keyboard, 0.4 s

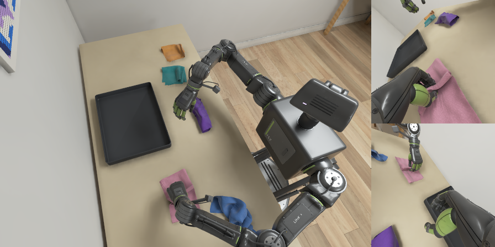R 11 886 596, 1 100 0, -66 0 -75, 40, tips 15 19 124, 21 74 125, 4 74 125, -12 75 122, -27 77 110. L -18 1041 260, -2 100 3, 33 3 -94, 1, tips 16 -44 121, 21 -60 125, 4 -60 124, -12 -58 122, -27 -59 110. Base. Camera 1835, 0 85 52, 100 0 0

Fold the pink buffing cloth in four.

R> x1 L> r9 x1
